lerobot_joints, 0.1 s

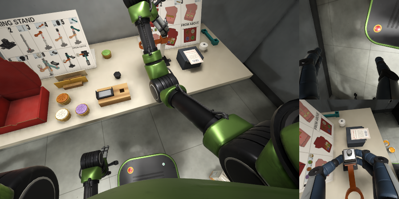R joints -18 55 86 -38 -99 155, 707 -183 1042, 3 -64 -77, -99 -10 4, 21, tips 0 -19 143, 12 19 146, -12 20 146. L joints 3 -43 129 0 -103 0, 213 227 563, 39 2 -92, -92 -5 -39, 126, tips 0 75 145, 12 -74 147, -12 -74 147. Torso joints 416. Camera 99 -11 1406, 50 -8 -86, -16 -99 0
{"right_j1.pos": -17.6, "right_j2.pos": 55.2, "right_j3.pos": 85.6, "right_j4.pos": -38.1, "right_j5.pos": -99.1, "right_j6.pos": 155.3, "right_grip.pos": 17, "right_thumb_x.pos": 0.0, "right_thumb_y.pos": -18.8, "right_thumb_z.pos": 143.4, "right_index_x.pos": 11.5, "right_index_y.pos": 19.4, "right_index_z.pos": 146.0, "right_middle_x.pos": -11.5, "right_middle_y.pos": 19.7, "right_middle_z.pos": 145.6, "left_j1.pos": 2.7, "left_j2.pos": -43.1, "left_j3.pos": 129.1, "left_j4.pos": 0.0, "left_j5.pos": -103.1, "left_j6.pos": 0.1, "left_grip.pos": 100, "left_thumb_x.pos": 0.0, "left_thumb_y.pos": 75.2, "left_thumb_z.pos": 145.4, "left_index_x.pos": 11.5, "left_index_y.pos": -74.0, "left_index_z.pos": 146.6, "left_middle_x.pos": -11.5, "left_middle_y.pos": -74.0, "left_middle_z.pos": 146.6, "t1.pos": 416.1}

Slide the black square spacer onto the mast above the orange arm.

{"right_j1.pos": -17.7, "right_j2.pos": 54.3, "right_j3.pos": 85.7, "right_j4.pos": -38.0, "right_j5.pos": -98.6, "right_j6.pos": 155.8, "right_grip.pos": 5, "right_thumb_x.pos": 0.0, "right_thumb_y.pos": 9.3, "right_thumb_z.pos": 130.2, "right_index_x.pos": 11.5, "right_index_y.pos": -7.7, "right_index_z.pos": 133.6, "right_middle_x.pos": -11.5, "right_middle_y.pos": -7.1, "right_middle_z.pos": 133.7, "left_j1.pos": 2.7, "left_j2.pos": -43.0, "left_j3.pos": 129.0, "left_j4.pos": 0.0, "left_j5.pos": -103.1, "left_j6.pos": 0.1, "left_grip.pos": 100, "left_thumb_x.pos": 0.0, "left_thumb_y.pos": 75.2, "left_thumb_z.pos": 145.4, "left_index_x.pos": 11.5, "left_index_y.pos": -74.1, "left_index_z.pos": 146.5, "left_middle_x.pos": -11.5, "left_middle_y.pos": -74.1, "left_middle_z.pos": 146.5, "t1.pos": 416.1}
